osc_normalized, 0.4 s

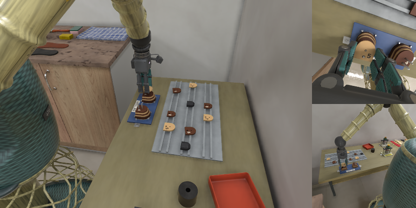R 543 235 79, 1 -1 -100, -28 -96 0, 43. Base. Camera 535 -573 591, 5 79 -61, 99 -10 -4

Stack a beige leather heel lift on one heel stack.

[0.000, 0.000, -0.094, 0.000, 0.000, 0.000, 0.34, 0.000, 0.000, 0.000]
